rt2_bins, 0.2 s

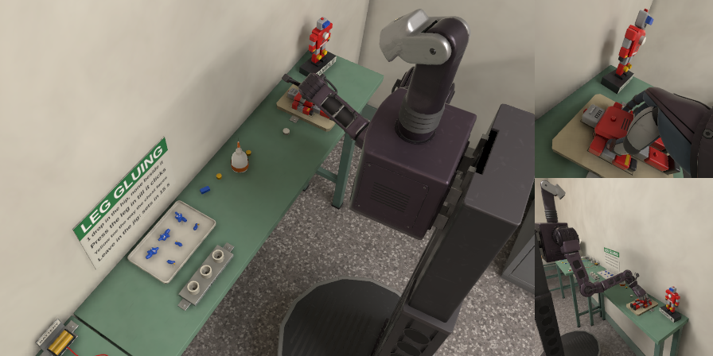R 425 -427 42, 32 -7 -94, -10 -99 4, 34, tips 13 8 104, 13 72 105, 5 38 53, -9 36 47, -18 35 43. Base. Camera -13 645 1228, 27 -51 -81, -88 -47 0

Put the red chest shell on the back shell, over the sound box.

0 128 127 127 129 118 128 197 128 128 128 128 128 128 128 128 128 128 128 128 128 128 128 128 128 128
